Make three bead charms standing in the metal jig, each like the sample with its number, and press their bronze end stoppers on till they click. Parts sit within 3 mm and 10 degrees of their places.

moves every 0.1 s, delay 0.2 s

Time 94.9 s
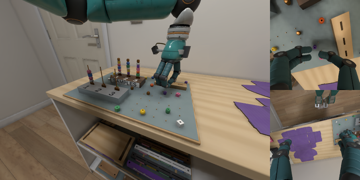C529 R577452258500600500417500555126t500425646i512574647m488574647e618423203 L533537324496600497576505565016t500517629i512485631m488484631e461479331 E534529

L498519501
L499519500
L500514500
L501508500
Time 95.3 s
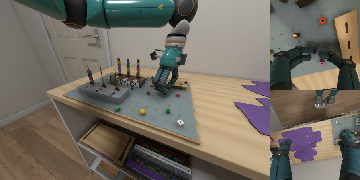C529 R577452258500600500417500555126t500425646i512574647m488574647e618423203 L532545325496600497576506565016t500517629i512485631m488484631e461482331 E534529

hold
hold
Lt500496501i500505500m500505500
hold
Lt500496501i500505500m500505500
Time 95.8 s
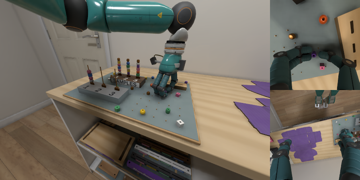C529 R577452258500600500417500555126t500425646i512574647m488574647e618423203 L533547325496600497576505565015t500517629i512485631m488484631e461483330 E534529

Lt500496500i500506500m500506500
Li500505500m500505500
Lt500496500i500506500m500506500
Lt500500499i500501499m500501499
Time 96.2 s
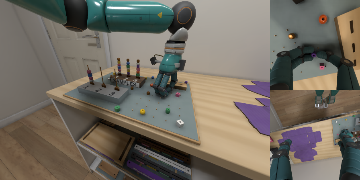C529 R577452258500600500417500555126t500425646i512574647m488574647e618423203 L533547325496600497576505565004t500512630i512491631m488491631e461483330 E534529

hold
hold
Lt500498500i500501499m500502499
hold
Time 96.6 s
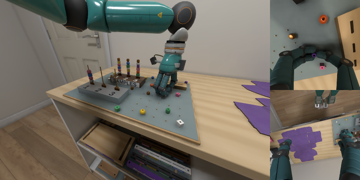C529 R577452258500600500417500555126t500425646i512574647m488574647e618423203 L533547325496600497576505565003t500512629i512493631m488492631e461483330 E534529

hold
L499496500
L499490500e499491502
L499478500500501499500
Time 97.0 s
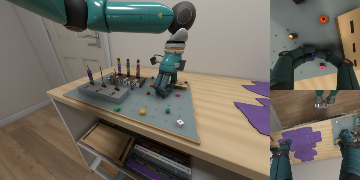C529 R577452258500600500417500555126t500425646i512574647m488574647e618423203 L533547325496600497576505565002t500512629i512493630m488492631e461483330 E534529

L496468499500503500500
L485464501500505500500
L473464501500506500500
L460471501500507500500
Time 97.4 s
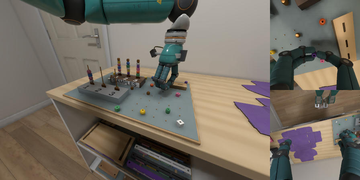C529 R577452258500600500417500555126t500425646i512574647m488574647e618423203 L531536325496600497578505563002t500512630i512493630m488492631e457476332 E534529

L452479501499507500500
L447484502499507501500
L447486502500507501500
L447486502500507500500
